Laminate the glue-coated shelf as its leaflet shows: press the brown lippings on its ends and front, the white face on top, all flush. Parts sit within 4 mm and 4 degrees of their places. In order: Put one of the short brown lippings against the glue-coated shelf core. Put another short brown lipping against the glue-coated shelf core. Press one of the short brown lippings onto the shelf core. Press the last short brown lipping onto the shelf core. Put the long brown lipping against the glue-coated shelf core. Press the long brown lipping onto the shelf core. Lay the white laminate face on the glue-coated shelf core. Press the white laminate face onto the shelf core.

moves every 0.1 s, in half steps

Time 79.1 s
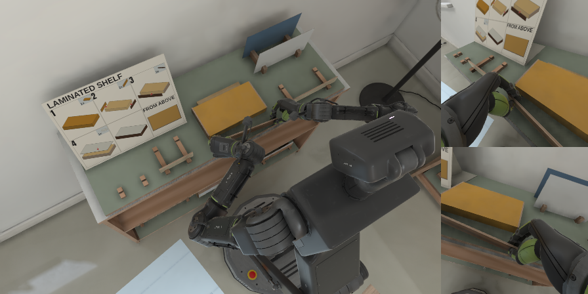C568 R565791398466593484458500591000t515537624i524552625m507552625r491540560l480539554e669753383 L512788375507586551600495494003t504459621i524446625m508436626r490459561l479460555e497773287

L502502492500530500500t511525503i500482500m499490498r500500502
Ri497490496m499492496r499501498l500501498 L500498491502532501500t510514501m499495499r500500502
L499496493500534500500t505503500i499498500m499499500r500500502
L501494494500536500500t501497500m500502500r500500502
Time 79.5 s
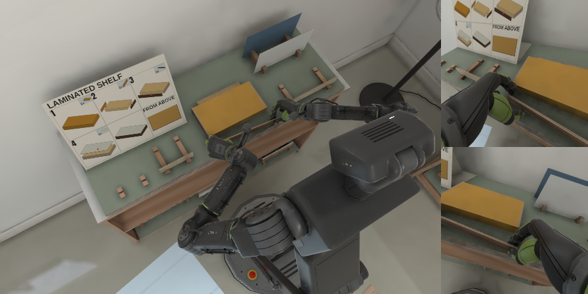C568 R565791398466593484458500591000t515537624i524552625m507552625r490540557l479540552e669753383 L512789374518586548596496471040t517482624i524429625m506426625r490460564l479461559e489768280

L500488496500536500500m500502500r500500502
Rr500502499l500501499 L499484497501534498500
L496474498501532498500e457458484
L492462498500532500500t499499500
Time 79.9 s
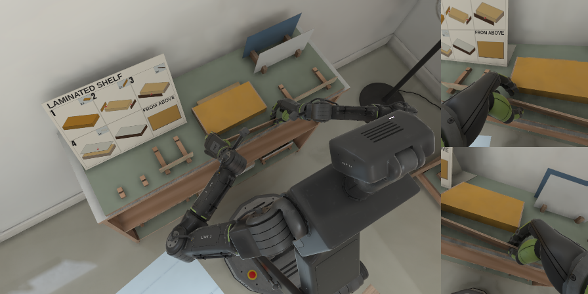C568 R565790398466593484458500591000t515537624i524552625m507552625r490542556l479541551e669753383 L513787373529586543586495450035t516479624i523429626m506428625r490460566l479461559e480760275

L487448499500532500500
L486442498501532498500
L486448496501530498500
L486458496500528500500
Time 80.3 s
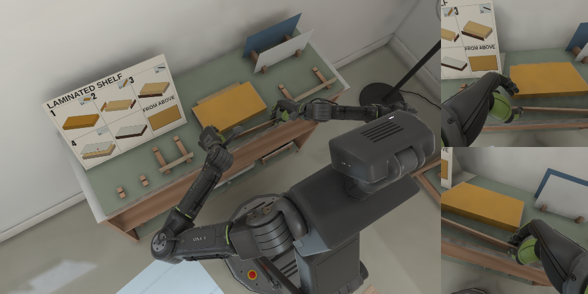C568 R565790398466593484458500591000t515537624i524552625m507552625r490542556l478541551e669753383 L510776373539585535572496431034t515478624i523429626m506428625r490460566l479461559e471749272

L490472498500520500500
L495484497502512501500
hold
hold
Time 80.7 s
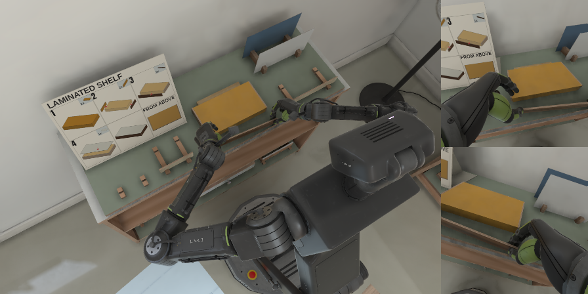C568 R565790398466593484458500591000t515537624i524552625m507552625r490542556l478541551e669753383 L509771372542585530562496422034t515478624i523429626m506428625r490460566l479461559e468745271

hold
hold
hold
L503498499
hold
L503498499
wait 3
